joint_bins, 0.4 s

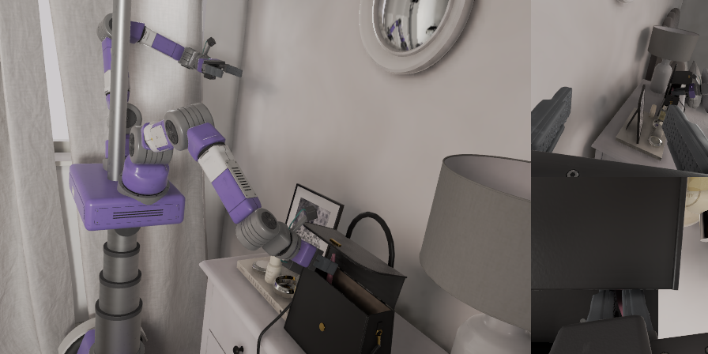R joints 93 42 20 71 59 54 50, 305 -727 1063, 88 -7 -47, -1 99 -15, 11. L joints -5 -11 -12 120 69 65 69, 383 95 1412, 38 -92 -11, -92 -38 -4, 94. Torso joints 330. Camera -352 -1485 1551, 49 82 -28, 87 -48 13

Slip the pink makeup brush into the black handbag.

128 127 128 130 129 127 128 72 128 128 128 128 128 128 128 255 128
